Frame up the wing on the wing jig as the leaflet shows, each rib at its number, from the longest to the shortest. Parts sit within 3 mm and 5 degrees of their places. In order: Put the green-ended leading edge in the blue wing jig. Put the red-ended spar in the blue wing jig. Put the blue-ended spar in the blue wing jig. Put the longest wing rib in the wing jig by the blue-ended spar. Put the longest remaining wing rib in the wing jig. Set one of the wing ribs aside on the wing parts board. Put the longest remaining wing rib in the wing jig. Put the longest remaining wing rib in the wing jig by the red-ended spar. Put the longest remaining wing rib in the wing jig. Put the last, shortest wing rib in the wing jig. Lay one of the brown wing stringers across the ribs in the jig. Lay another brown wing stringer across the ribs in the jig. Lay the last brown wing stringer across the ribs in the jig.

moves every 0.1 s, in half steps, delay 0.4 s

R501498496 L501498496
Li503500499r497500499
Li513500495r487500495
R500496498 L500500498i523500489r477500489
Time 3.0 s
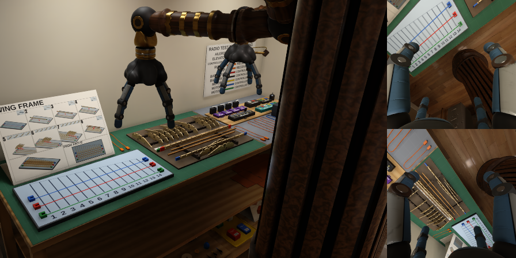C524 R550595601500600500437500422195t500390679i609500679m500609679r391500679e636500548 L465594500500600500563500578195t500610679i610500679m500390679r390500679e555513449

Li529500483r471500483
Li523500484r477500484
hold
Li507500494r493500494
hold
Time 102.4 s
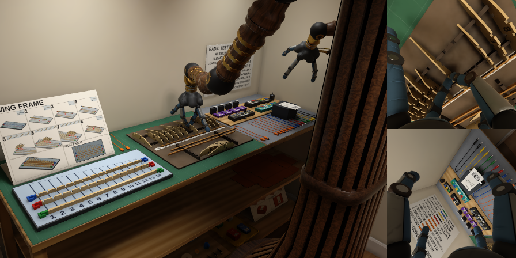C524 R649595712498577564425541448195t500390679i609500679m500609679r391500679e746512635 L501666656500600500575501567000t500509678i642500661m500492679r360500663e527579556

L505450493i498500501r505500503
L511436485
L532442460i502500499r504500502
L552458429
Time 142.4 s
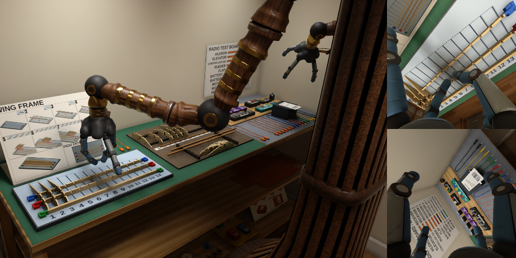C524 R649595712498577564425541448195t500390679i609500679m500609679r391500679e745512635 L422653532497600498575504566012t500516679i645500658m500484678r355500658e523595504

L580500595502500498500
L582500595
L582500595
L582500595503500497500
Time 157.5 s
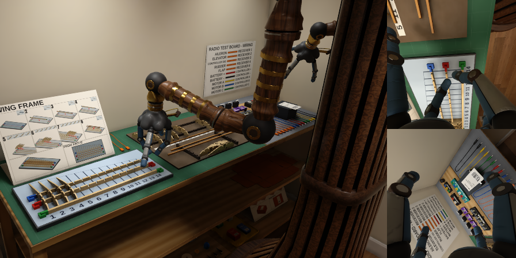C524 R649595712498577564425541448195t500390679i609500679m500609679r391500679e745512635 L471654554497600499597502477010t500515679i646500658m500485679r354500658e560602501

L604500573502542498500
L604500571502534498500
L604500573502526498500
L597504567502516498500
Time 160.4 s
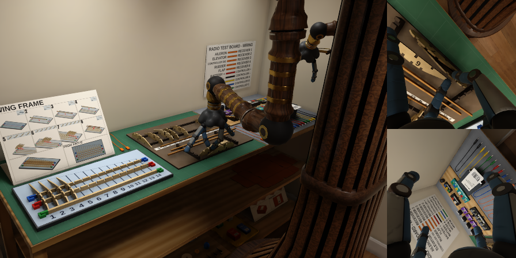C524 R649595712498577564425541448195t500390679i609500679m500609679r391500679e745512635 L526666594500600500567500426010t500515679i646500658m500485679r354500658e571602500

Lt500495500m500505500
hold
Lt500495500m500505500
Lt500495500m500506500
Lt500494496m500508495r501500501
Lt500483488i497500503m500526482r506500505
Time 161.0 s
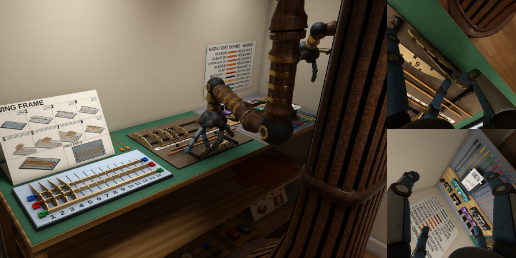C524 R649595712498577564425541448195t500390679i609500679m500609679r391500679e745512635 L526666594500600500567500426006t500513679i646500658m500487679r354500658e571602500

L502494498t500473478i493500506m500539465r508500506
L502480498t500470476i491500508m500542462r508500506
L497460497t500471478i492500507r508500506
L492442493i492500506r508500506
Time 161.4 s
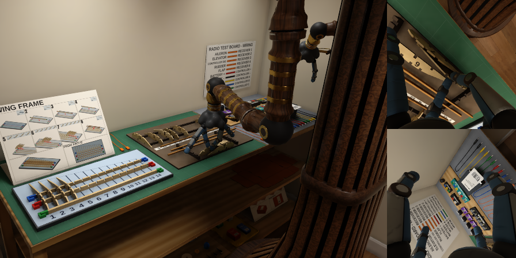C524 R649595712498577564425541448195t500390679i609500679m500609679r391500679e745512635 L526666594500600500567500426000t500509679i646500658m500490679r355500658e571602500

L475438479i493500505r508500505
L443446457500496500500i494500504r508500505
L414466437500486498500i494500504r508500505
L400486426500474498500i495500503r508500505
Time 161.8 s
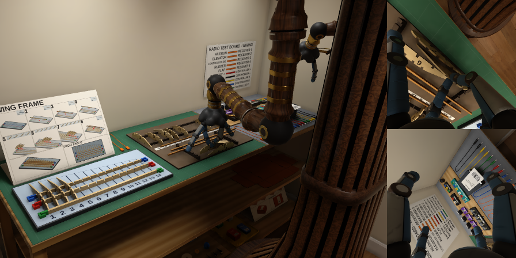C524 R649595712498577564425541448195t500390679i609500679m500609679r391500679e745512635 L526660593499600500567501426000t500508677i636500666m500491678r364500666e570602500

L395496423498464500500i496500502r509500505
L394500421498458500500i497500502r508500504
L393500421498454500500i496500502
L393500423498450502500
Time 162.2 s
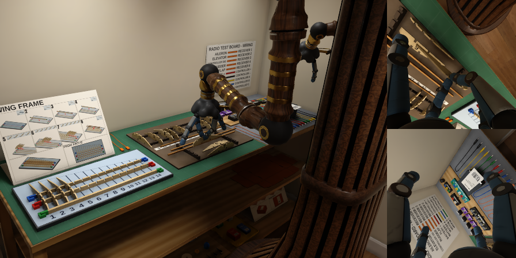C524 R649595712498577564425541448195t500390679i609500679m500609679r391500679e745512635 L512650583500600501572500431000t500508677i629500671m500491678r374500672e570602499

L395500423498448502500
L397498424500446502500i498500501r502500501
L402500425500446500500i497500501m502541463
L402500425498446500500
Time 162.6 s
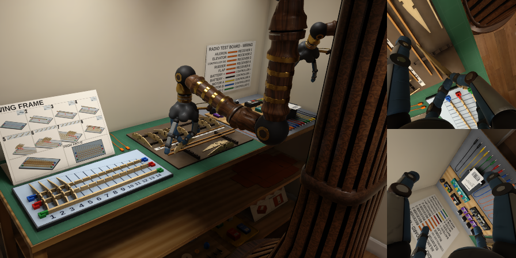C524 R649595712498577564425541448195t500390679i609500679m500609679r391500679e745512635 L489651567501600500591500458000t500508677i624500674m500491678r383500676e564602500

L400498426498446502500
L398498426500446502500i496500501
L397498424500448502500
L397498422498450502500e422486491
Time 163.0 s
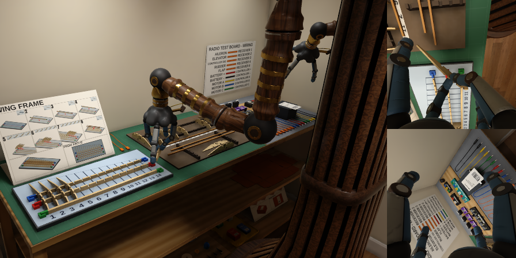C524 R649595712498577564425541448195t500390679i609500679m500609679r391500679e745512635 L466651550501600500600499498000t500508677i620500675m499491678r384500677e553602502

L395498423498454500500
L392498419500456502500
L395498423500464502500
L397500422500472502500
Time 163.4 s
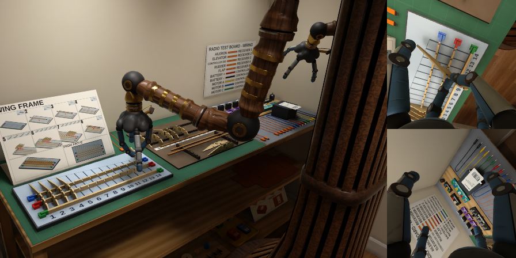C524 R649595712498577564425541448195t500390679i609500679m500609679r391500679e745512635 L444651534500600500592500538000t500508677i616500677m499491678r384500677e538600501

L404502429500482502500
L417510438
L439520456
L468532474
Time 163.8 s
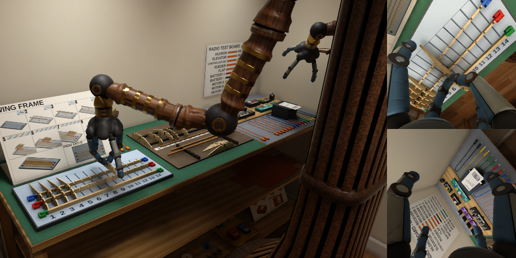C524 R649595712498577564425541448195t500390679i609500679m500609679r391500679e745512635 L420651517501600500576499565000t500508677i616500677m500491678r384500677e518593498

L490532490
L500522498
L502510502
hold
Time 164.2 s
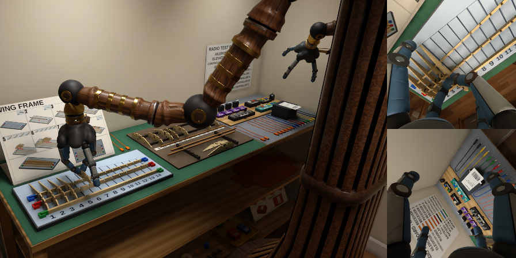C524 R649595712498577564425541448195t500390679i609500679m500609679r391500679e746512635 L404654506501600500572499569000t500508677i616500677m500491678r384500677e506588496

hold
hold
hold
hold
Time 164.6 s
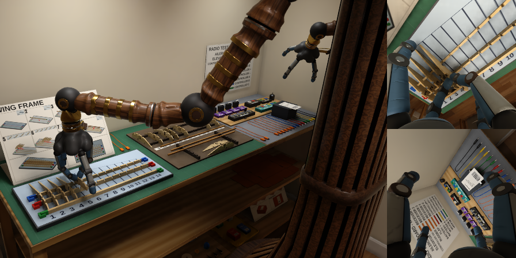C524 R649595712498577564425541448195t500390679i609500679m500609679r391500679e745512635 L403658505500600500573500569000t500508677i616500677m500491678r384500677e507588496

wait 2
L500506500501502504500
L498512500504504507500
L500516500
L502516500
L500512500500500502500
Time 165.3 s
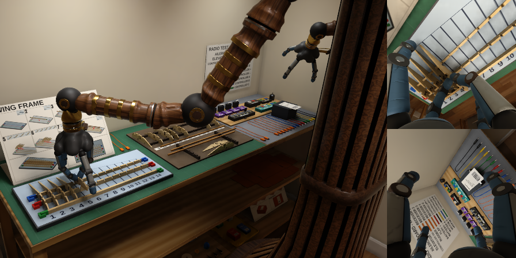C524 R649595712498577564425541448195t500390679i609500679m500609679r391500679e745512635 L403659505500600500573500568000t500508677i616500677m500491678r384500677e507588496

L500508498t500472479m501542462
L502506500
L502504500
L500504498
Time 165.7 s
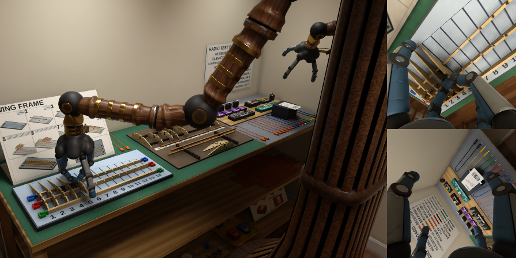C524 R649595712498577564425541448195t500390679i609500679m500609679r391500679e745512635 L403662506497600501574501567000t500508677i616500677m500491678r384500677e509589496

L499504494
L501504496
L502504500
L500506500
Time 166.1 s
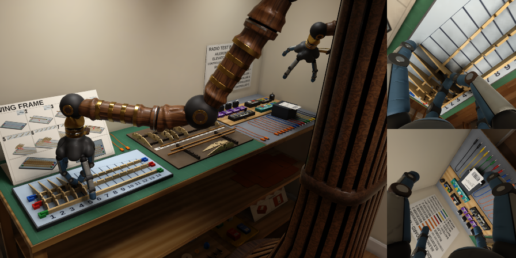C524 R649595712498577564425541448195t500390679i609500679m500609679r391500679e745512635 L403663506496600501574502567000t500508677i616500677m500491678r384500677e509589496

L500506498
L500502498
hold
L500500498
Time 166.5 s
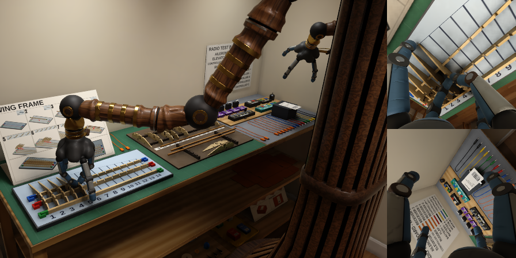C524 R649595712498577564425541448195t500390679i609500679m500609679r391500679e745512635 L403664506496600501574502567000t500508677i616500677m500491678r384500677e509589496

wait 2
Lt500485491m501524484
Lt500499500m500501500
Lt500501500m500499500
Lt500501499m500499499
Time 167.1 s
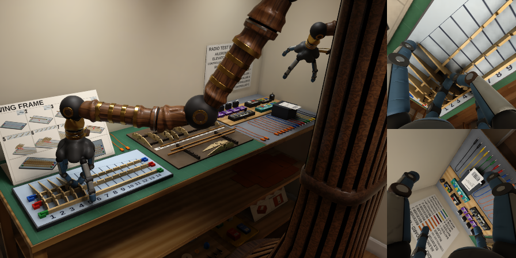C524 R649595712498577564425541448195t500390679i609500679m500609679r391500679e745512635 L403665505496600502574502567000t500508677i616500677m500491678r384500677e509589496

Lt500502499m500499499
Lt500502499i502500499m500498499r498500499
Lt500502500
hold
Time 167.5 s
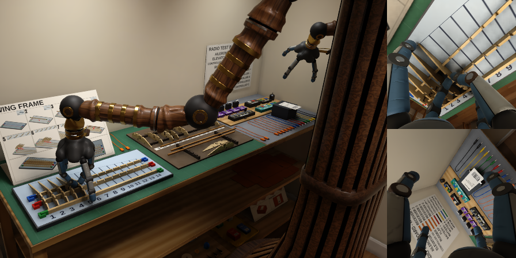C524 R649595712498577564425541448195t500390679i609500679m500609679r391500679e745512635 L403665506496600501574502567001t500510678i616500677m500489679r384500677e509589496

L502496500t500501501i512500494m500498501r488500494
L502494500t500502501i519500489r483500490
L502488498i517500490r480500488
L500482498i514500491r484500489
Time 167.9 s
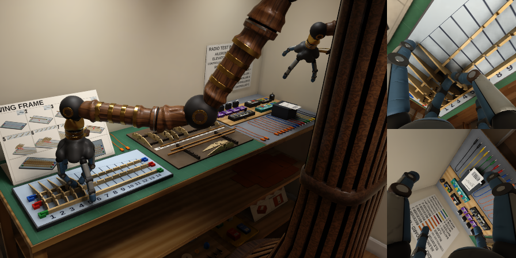C524 R649595712498577564425541448195t500390679i609500679m500609679r391500679e745512635 L403665506496600501574502567005t500512678i617500676m500487678r383500677e509589496

L500478498t500501500i510500493r488500490
L500474498i509500493r493500494
L511470506i506500495r495500496
L531466518
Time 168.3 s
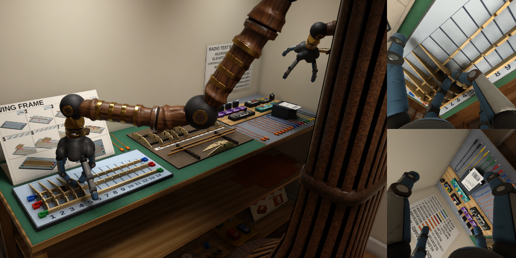C524 R649595712498577564425541448195t500390679i609500679m500609679r391500679e745512635 L403662506496600501574502567008t500514679i636500665m500486678r362500665e509589496

L555470535i502500498r499500499
L577484551500502498500
L594496563500510498500
L601500570500520498500r497500497
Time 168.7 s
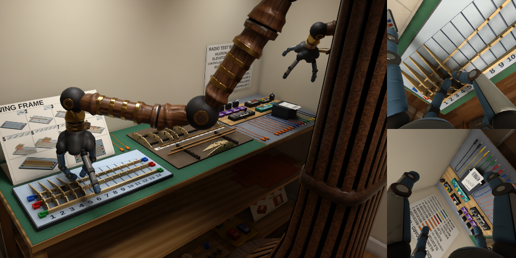C524 R649595712498577564425541448195t500390679i609500679m500609679r391500679e745512635 L406656508496600501574502567009t500515679i645500659m500486679r354500658e512591497

L606502573500528498500
L606502571498536498500
L606502573498540498500
L606502573500544498500
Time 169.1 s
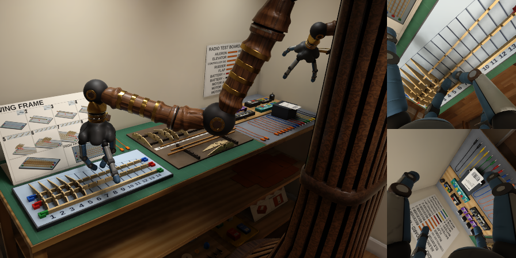C524 R649595712498577564425541448195t500390679i609500679m500609679r391500679e745512635 L425653521496600501579502561009t500515679i645500658m500486679r357500661e528597500

L606502571500548498500r496500496
L606502571499548496500
L604502571499550496500
L604502571500552498500r497500497
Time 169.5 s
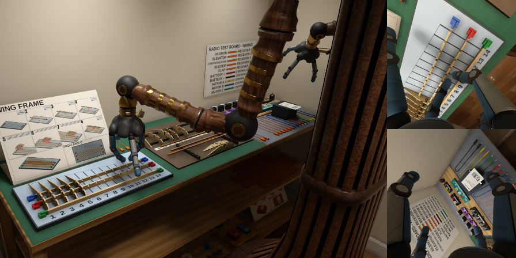C524 R649595712498577564425541448195t500390679i609500679m500609679r391500679e745512635 L448653537496600501593503535009t500515679i646500658m500486679r357500660e547601501

L604500571500552498500
L604500571500552498500r497500497e547500500
L603502569500550498500
L603500569500548498500
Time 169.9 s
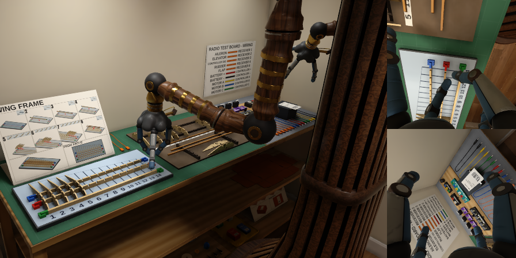C524 R649595712498577564425541448195t500390679i609500679m500609679r391500679e745512635 L471654553497600501600503497009t500515679i646500658m500486679r357500660e561602501

L606500571500548498500r497500497
L604500571500544498500
L603500569500540498500
L603500569502536498500r497500497
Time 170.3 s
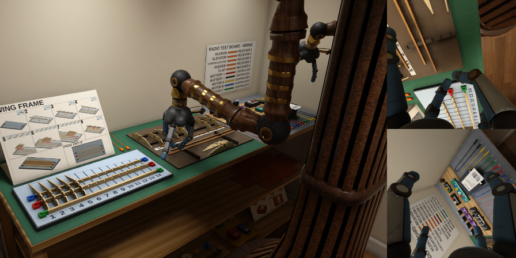C524 R649595712498577564425541448195t500390679i609500679m500609679r391500679e745512635 L494654570498600500591502459009t500515679i646500658m500486679r358500661e570602500

L603500569502528498500
L601498570502520498500r497500497
L594502563502512498500r497500497
L581508554r497500497
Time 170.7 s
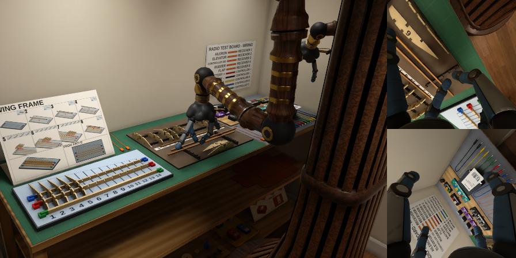C524 R649595712498577564425541448195t500390679i609500679m500609679r391500679e745512635 L518654586499600500574501433009t500515679i646500657m500486679r359500662e572602499

L560518540502500498500r497500497
L531528522
L512528508
L502520502
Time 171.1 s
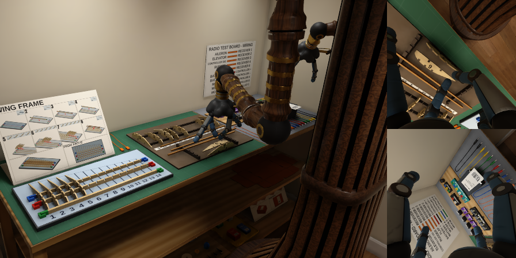C524 R649595712498577564425541448195t500390679i609500679m500609679r391500679e745512635 L539655600499600500567500425009t500515679i646500657m500486679r361500664e568602502

L500510498
hold
Lr494500495
hold
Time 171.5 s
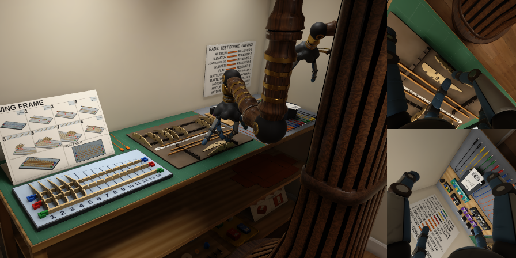C524 R649595712498577564425541448195t500390679i609500679m500609679r391500679e745512635 L543660604499600500567500426009t500515679i646500657m500486679r363500665e566602503

hold
Lr495500496
Lr495500496
L497498497r495500496
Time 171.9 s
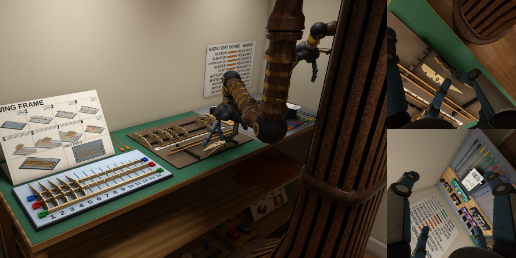C524 R649595712498577564425541448195t500390679i609500679m500609679r391500679e745512635 L543661604500600500567500426009t500515679i646500657m500486679r361500664e567602503

Lr496500496
hold
hold
L500510498
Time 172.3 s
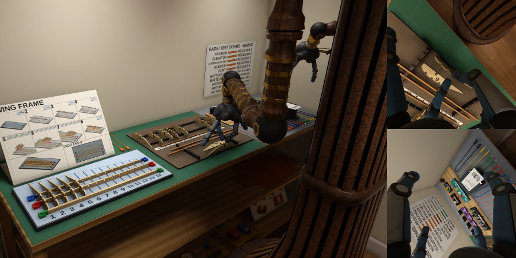C524 R649595712498577564425541448195t500390679i609500679m500609679r391500679e745512635 L543661604500600500567500426009t500515679i646500657m500486679r357500660e567602503

L498520498
L497522497
L498518498
L500514498
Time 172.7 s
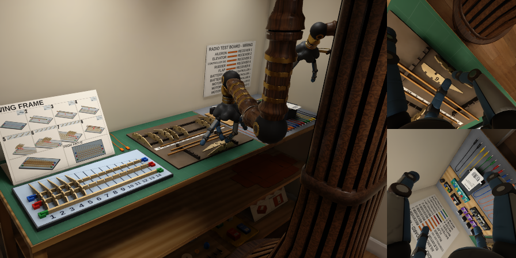C524 R649595712498577564425541448195t500390679i609500679m500609679r391500679e745512635 L543662604500600500567500426009t500515679i646500657m500486679r354500658e567602503

L502508498
L502504498
hold
hold
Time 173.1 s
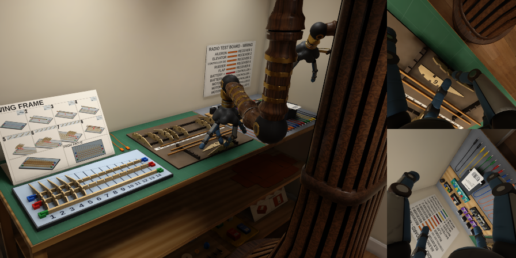C524 R649595712498577564425541448195t500390679i609500679m500609679r391500679e745512635 L542666604500600500567500426009t500515679i646500657m500486679r354500658e567602502

hold
Lt500496500m500504500
hold
Lt500495500m500505500
Lt500495500m500505500
Lt500499499m500502499
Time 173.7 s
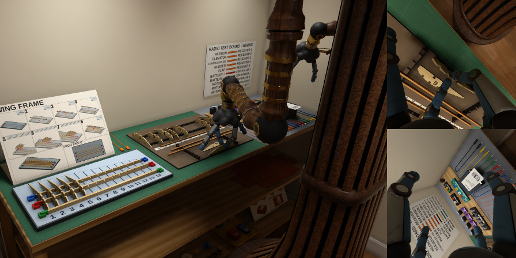C524 R649595712498577564425541448195t500390679i609500679m500609679r391500679e745512635 L543667604500600500567500426008t500514679i646500657m500486679r354500658e567602502

Lt500489492i497500503m500518487r503500503
Lt500478483i495500505m500534472r507500506
Lt500470477i492500506m500542462r508500506
Lt500472478i492500506m501540464r508500506
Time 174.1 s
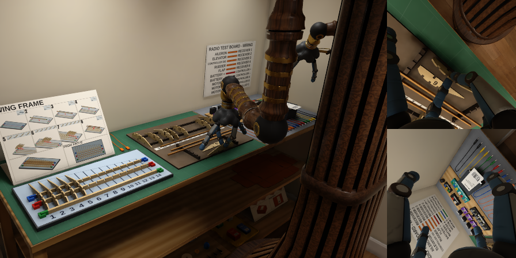C524 R649595712498577564425541448195t500390679i609500679m500609679r391500679e745512635 L543667604500600500567500426001t500510679i646500657m500489680r354500658e567602502

Li492500506r508500506
L499492496i492500505r508500505
L499478496t500473479i492500505r508500505
L498460500500502500500i492500505r508500505
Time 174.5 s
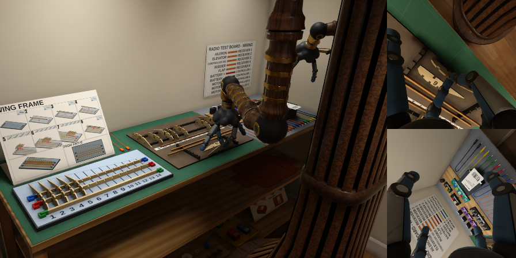C524 R649595712498577564425541448195t500390679i609500679m500609679r391500679e745512635 L543667604500600500567500426000t500508677i638500664m499492677r362500664e567602502

L495442505500504500500i492500505r508500505
L482438520500516500500i492500505r508500505
L464448543500534500500i491500504r509500504
L451464556500548500500i492500504r507500504
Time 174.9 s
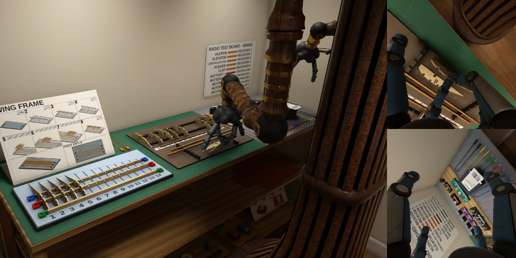C524 R649595712498577564425541448195t500390679i609500679m500609679r391500679e745512635 L542662604500600500566500425000t500508677i629500670m500492677r372500670e566602503

L447484559500552498500
L453496555500554498500e417482553
L458498550500554500500e424478547
L459498546502554500500e434476543
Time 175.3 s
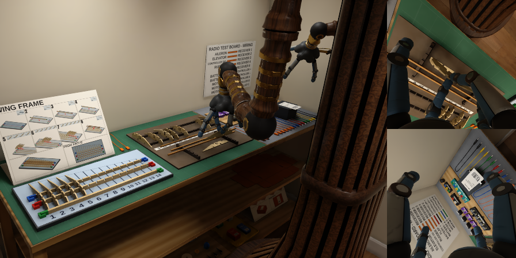C524 R649595712498577564425541448195t500390679i609500679m500609679r391500679e745512635 L536651612499600500547501412000t500508677i619500675m500492677r382500676e554601511

L461498545502554500500
L459498546502552500500
L461496547502554500500
L459496548502554500500
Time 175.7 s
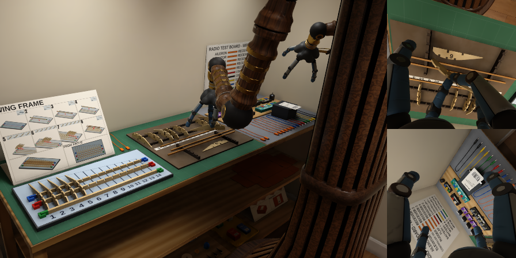C524 R649595712498577564425541448195t500390679i609500679m500609679r391500679e745512635 L526651624500600500507500400000t500508677i616500677m500492677r383500677e538597522

L457498548502552500500
L454498553502552500500
L449498558502554500500
L446504563502548500500
